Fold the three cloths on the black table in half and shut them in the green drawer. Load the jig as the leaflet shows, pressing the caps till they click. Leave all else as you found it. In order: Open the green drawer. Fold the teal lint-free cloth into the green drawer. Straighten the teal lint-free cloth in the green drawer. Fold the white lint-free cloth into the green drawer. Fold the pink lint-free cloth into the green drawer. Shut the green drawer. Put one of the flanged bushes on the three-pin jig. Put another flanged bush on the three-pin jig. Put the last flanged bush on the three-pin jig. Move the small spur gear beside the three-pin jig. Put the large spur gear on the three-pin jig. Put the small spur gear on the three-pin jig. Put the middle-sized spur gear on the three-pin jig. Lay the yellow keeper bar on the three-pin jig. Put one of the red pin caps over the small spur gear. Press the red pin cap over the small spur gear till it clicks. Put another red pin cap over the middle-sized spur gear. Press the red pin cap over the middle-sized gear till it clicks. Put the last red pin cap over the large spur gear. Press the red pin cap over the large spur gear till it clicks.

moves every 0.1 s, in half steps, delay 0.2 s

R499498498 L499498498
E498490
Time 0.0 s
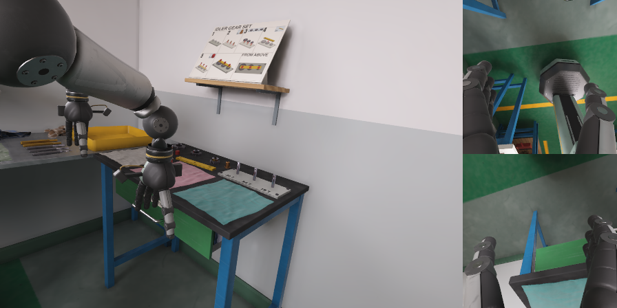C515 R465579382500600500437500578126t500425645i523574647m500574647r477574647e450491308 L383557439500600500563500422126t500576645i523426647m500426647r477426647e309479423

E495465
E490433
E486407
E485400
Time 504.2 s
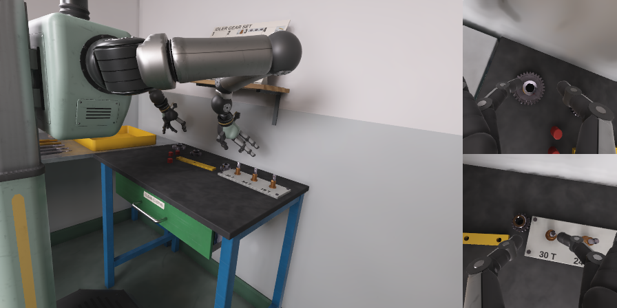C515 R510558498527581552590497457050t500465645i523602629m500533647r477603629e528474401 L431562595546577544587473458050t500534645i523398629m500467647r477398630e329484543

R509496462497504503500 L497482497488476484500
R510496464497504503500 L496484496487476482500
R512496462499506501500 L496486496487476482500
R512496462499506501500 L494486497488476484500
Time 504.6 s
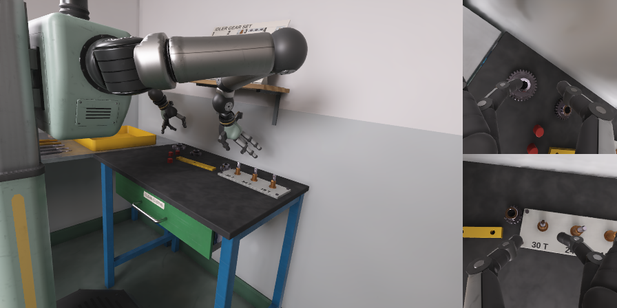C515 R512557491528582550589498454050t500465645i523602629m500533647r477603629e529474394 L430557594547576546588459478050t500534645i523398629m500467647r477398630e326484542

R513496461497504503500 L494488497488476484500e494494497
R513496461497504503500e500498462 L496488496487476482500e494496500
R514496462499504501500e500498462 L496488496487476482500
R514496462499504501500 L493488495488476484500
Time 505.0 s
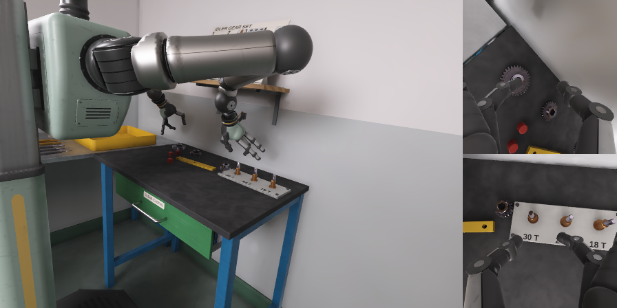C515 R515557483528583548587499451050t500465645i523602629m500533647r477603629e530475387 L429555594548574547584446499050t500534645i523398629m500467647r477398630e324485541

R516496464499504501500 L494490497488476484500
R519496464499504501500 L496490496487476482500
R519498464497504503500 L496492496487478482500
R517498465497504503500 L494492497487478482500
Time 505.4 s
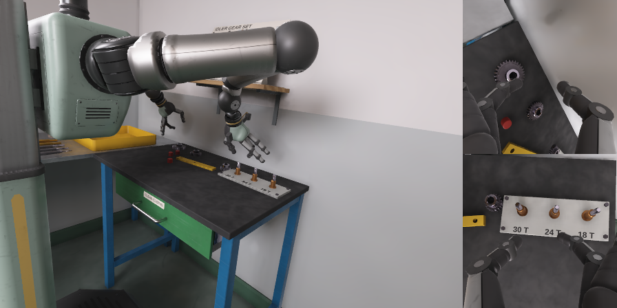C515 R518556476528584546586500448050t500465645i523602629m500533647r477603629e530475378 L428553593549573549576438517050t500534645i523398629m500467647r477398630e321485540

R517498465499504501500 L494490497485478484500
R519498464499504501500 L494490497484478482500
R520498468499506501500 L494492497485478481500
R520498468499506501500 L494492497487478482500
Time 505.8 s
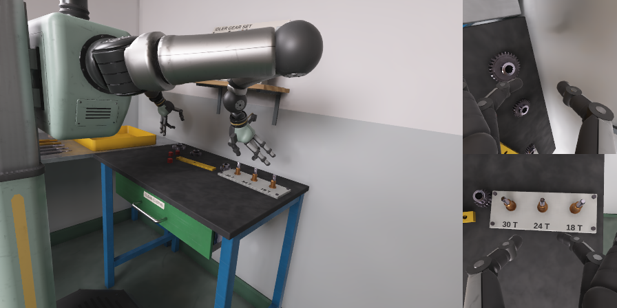C515 R522556467528585544584500446050t500465645i523602629m500533647r477603629e529478369 L427551593550571549561431539050t500534645i523398629m500467647r477398630e319486540

R520498468497506503500 L493492498485478484500
R520500468497506503500 L494490497484480482500
R520500468497506500500 L494492497485480481500
R521500467497506500500 L493492498485478481500
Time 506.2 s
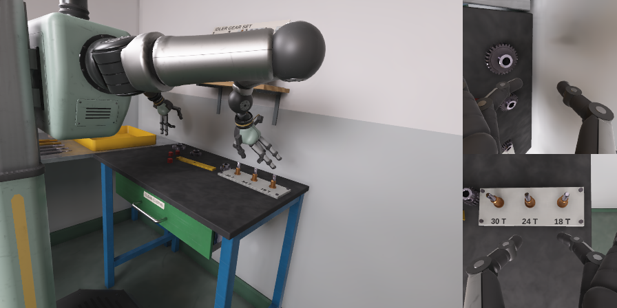C515 R526556461529586542582501442050t500465645i523602629m500533647r477603629e527480361 L426550593551570550545429554050t500534645i523398629m500467647r477398630e317487539

R521500467497504503500 L493494498484478482500
R520500468497504503500 L494494497485478484500
R520500468499506501500 L494492497487478482500
R520502468499506501500 L493494498485478481500
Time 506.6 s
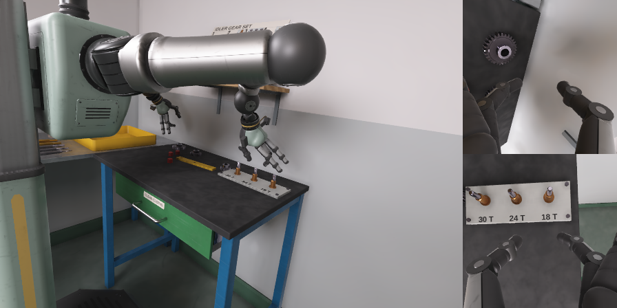C515 R532556453529588538579501439050t500465645i523602629m500533647r477603629e525483354 L425548593553568550523432569050t500534645i523398629m500467647r477398630e315488538

R520502468497506503500 L492494497484478482500
R520502468497506503500 L492494497485478484500
R523500468497506500500 L493496498487478482500
R523502468497506500500 L493496498485478481500
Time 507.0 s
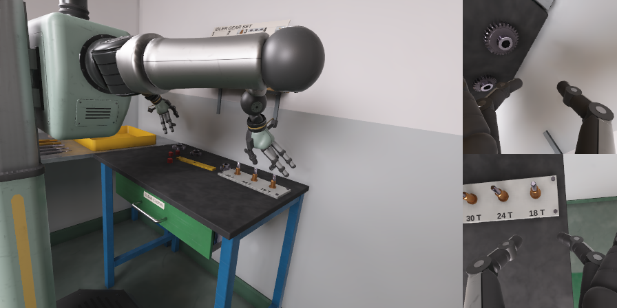C515 R536557446529589536576501435050t500465645i523602629m500533647r477603629e523485348 L424547592554567551501439579050t500534645i523398629m500467647r477398630e313489537

R523502468499506501500 L493496498484478482500
R521502470499504501500 L493496498485480484500e497498497
R520502471499504501500 L494496497487480482500
R517502474499504501500 L494496497488482484500
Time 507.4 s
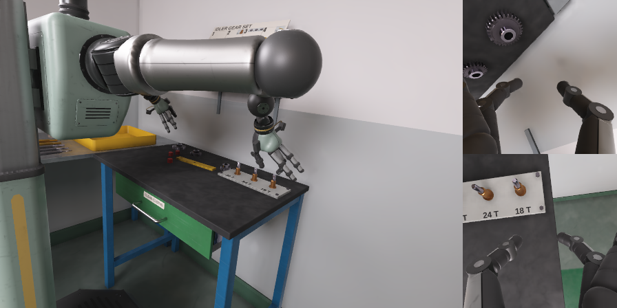C515 R542558440530590533573501432050t500465645i523602629m500533647r477603629e521488343 L422546592554566553479450584050t500534645i523398629m500467647r477398630e311490536

R512502481499504501500 L493500498491488490500
R508500488 L496500498495492494500
R503500492497502500500
L499498499499498499500
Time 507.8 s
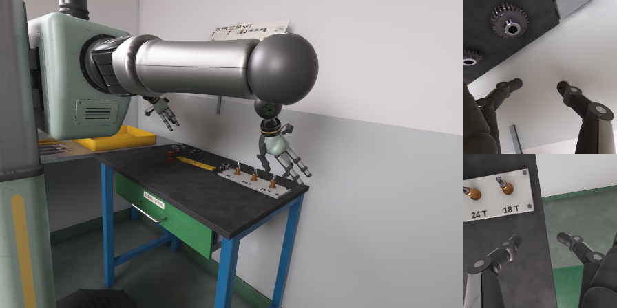C515 R546558434529590531572501430050t500465645i523602629m500533647r477603629e519490339 L421546592554564554463460584050t500534645i523398629m500467647r477398630e310490535

R500498500500500500500
hold
hold
hold
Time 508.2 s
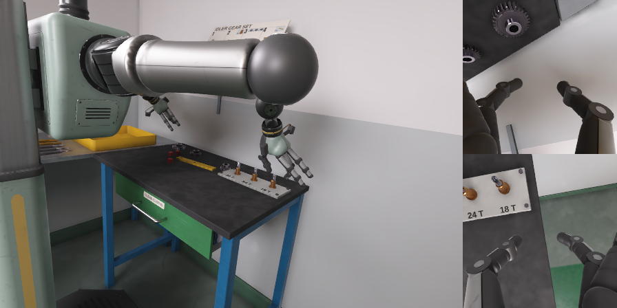C515 R546559433530591530571500430050t500465645i523602629m500533647r477603629e519490339 L421546592554564554461462584050t500534645i523398629m500467647r477398630e310490535

hold
R497498500 L497498500
hold
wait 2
L499500499
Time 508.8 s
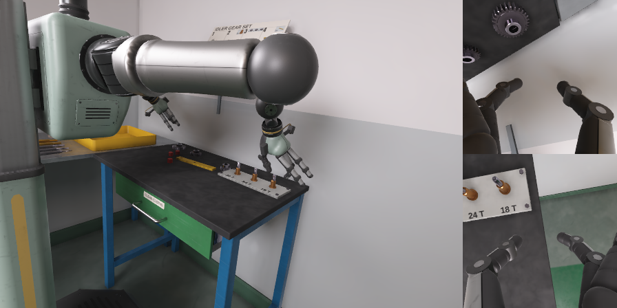C515 R546559434530591530571500430050t500465645i523602629m500533647r477603629e519490339 L421546592554564554461462584050t500534645i523398629m500467647r477398630e309490535

R497494500
R497488500e501484501 Le501488501
R499482499e500480503
R499478499e501476501 Le504482502
R499474499e501474501 Le504482502
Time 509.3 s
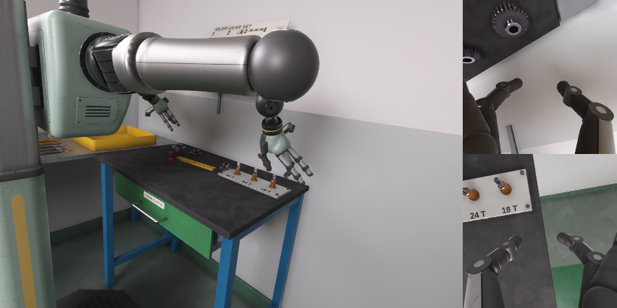C515 R546557434529591530571500430050t500465645i523602629m500533647r477603629e519489339 L421546592554564554461462584050t500534645i523398629m500467647r477398630e309490535

R499468499e501466501 Le504476502
R499466499e501464501 L499502499e506476503
R499462499e501462501 L499500499e506474503
R499460499e501460501 Le506472503
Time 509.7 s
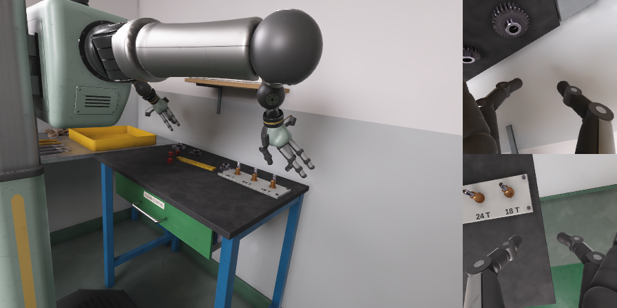C515 R546551434529591530571500430050t500465645i523602629m500533647r477603629e519483339 L421546592554564554461462584050t500534645i523398629m500467647r477398630e310485535

R499458499e501458501 Le507470505
R499458499e503456503 Le508470503
R499456499e503456503 Le510470505
R499456499e501456501 Le510470505
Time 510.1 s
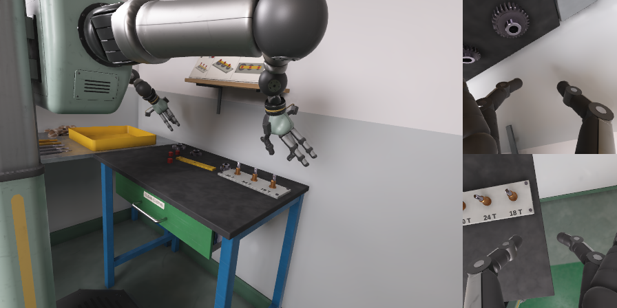C515 R546542434530591530571500430050t500465645i523602629m500533647r477603629e519474339 L421546592554564554461462584050t500534645i523398629m500467647r477398630e311479536

R497456497e501456501 Le510470505
R497458497e501458501 Le511472506
R499462499e503460503 Le511474506
R500464500e503462503 L500498497e511476506
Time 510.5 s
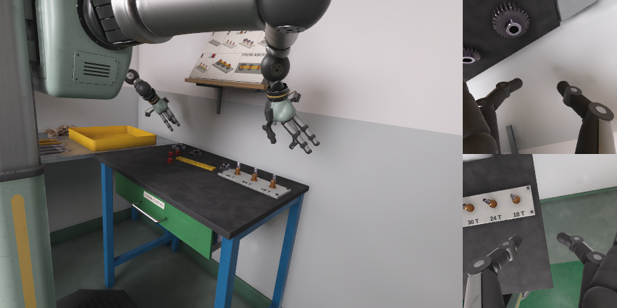C515 R546532434530591530571500430050t500465645i523602629m500533647r477603629e518465339 L421546592554564554461462584050t500534645i523398629m500467647r477398630e312472536

R499466499e503466503 Le510478505
R499470499e503470503 Le508482503
R496476498e503478503
R497478500e503480503 L499496499e508488503
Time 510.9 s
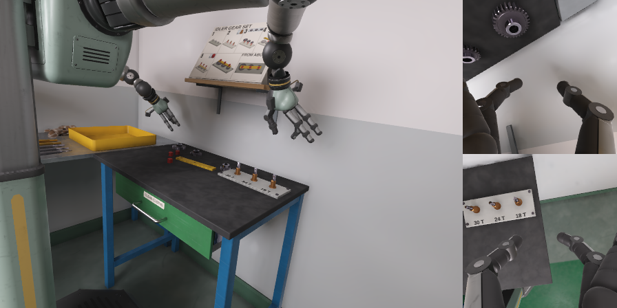C515 R546525434529591530571500430050t500465645i523602629m500533647r477603629e519457339 L421547592554564554461462584050t500534645i523398629m500467647r477398630e314467537

R499484499e503484503 Le504490504
R499488499e501490501
R499494499
hold
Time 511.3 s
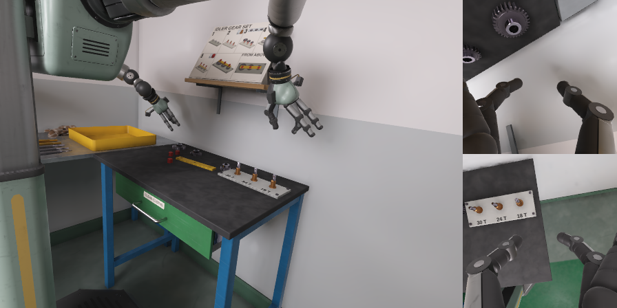C515 R546522434530591530571500430050t500465645i523602629m500533647r477603629e519453339 L421547592554565554461462584050t500534645i523398629m500467647r477398630e316464538

hold
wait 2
Le496518496
L500498497e489530491
Le488532490
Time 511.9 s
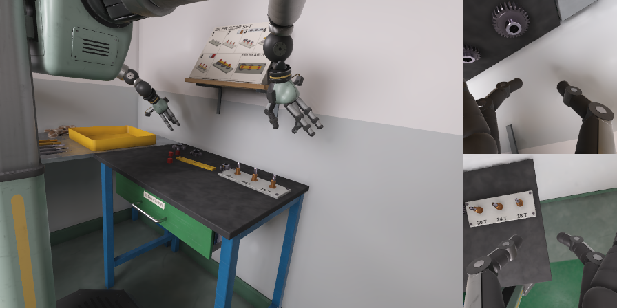C515 R546521434529591530571500430050t500465645i523602629m500533647r477603629e519452339 L421546592554564554461462584050t500534645i523398629m500467647r477398630e316464538

Le492528491
Le495528491
Le493530490
Le493530490
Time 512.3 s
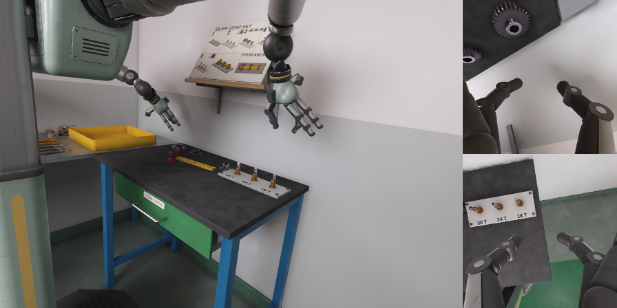C515 R546521434530591530571500430050t500465645i523602629m500533647r477603629e519452339 L421546592553565554461462584050t500534645i523398629m500467647r477398630e313470536

Le496530490
Le495532488
L499498499500500497500e496532487
Le498534486
